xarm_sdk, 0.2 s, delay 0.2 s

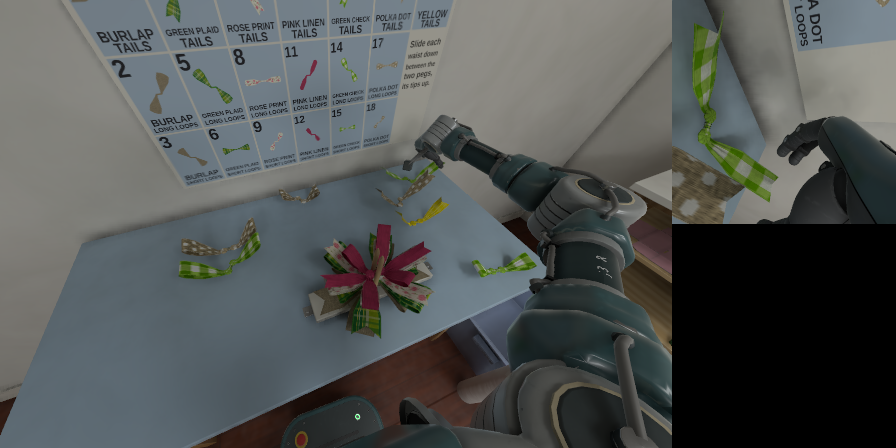R 680 -541 964, 5 -65 -76, 100 8 0, 65, tips 15 7 124, 24 87 126, 6 86 125, -10 41 64, -22 40 58. Base. Head -17 49. Camera 128 -29 1406, 63 -19 -75, -30 -96 0
arm.set_servo_cartesian([679.9, -541.3, 964.4, 179.9, 40.4, 94.5])
arm.set_gripper_position(571)
arm.move_thumb(14.9, 6.9, 124.5)
arm.move_index(23.8, 86.7, 125.9)
arm.move_middle(5.8, 86.2, 125.5)
arm.move_ring(-9.9, 40.5, 64.4)
arm.move_little(-21.7, 39.6, 58.0)
base.move(0.0, 0.0, 0.0)
head.move(-17.2, 48.7)

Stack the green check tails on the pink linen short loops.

arm.set_servo_cartesian([713.2, -572.4, 934.5, 179.4, 35.4, 94.5])
arm.set_gripper_position(572)
arm.move_thumb(14.9, 7.0, 124.5)
arm.move_index(23.7, 87.3, 125.9)
arm.move_middle(5.8, 86.4, 125.5)
arm.move_ring(-9.9, 40.8, 65.6)
arm.move_little(-21.4, 39.7, 58.4)
base.move(0.0, 0.1, 0.0)
